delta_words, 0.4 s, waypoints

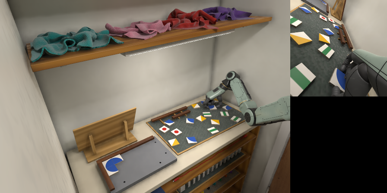R 446 762 1157, 0 100 0, -100 0 -2, 30, tips 22 23 130, 22 91 131, 8 52 89, -14 49 79. Camera 769, -3 48 88, 100 6 0

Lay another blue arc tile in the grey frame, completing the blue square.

R down 8 near 1 tipaway 0 close 18t500505501i501494499m500500496r500500497
